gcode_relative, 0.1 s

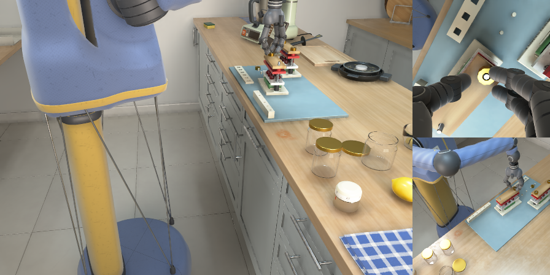R 732 45 1095, 1 0 -100, 97 24 1, 26, tips 0 -26 177, 15 20 176, -15 27 178. Base. Camera -206 -1273 1518, 37 79 -48, 91 -42 0

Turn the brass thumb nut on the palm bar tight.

G91 G1 X-1.3 Y0.7 Z-2.7 A0.0 B0.0 C0.0 S33.8
M100 (index) 0.0 1.1 0.2
